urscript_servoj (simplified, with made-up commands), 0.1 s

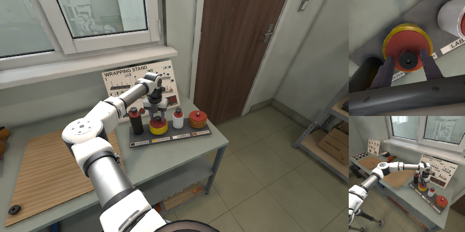R joints -59 91 94 75 87 85 161, 816 222 102, 1 -1 -100, 5 -100 1, 48. Torso joints 582. Base. Camera 252 17 660, 72 15 -67, 20 -98 0
servoj([-1.0232, 1.5889, 1.6403, 1.3006, 1.5266, 1.4919, 2.8143])
rq_move(144)
set_torso([0.582])
set_base([0.000, 0.000, 0.0000])

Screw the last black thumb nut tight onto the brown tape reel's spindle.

servoj([-1.0248, 1.6053, 1.6291, 1.3031, 1.5142, 1.5066, 2.8136])
rq_move(135)
set_base([0.000, 0.000, -0.0001])
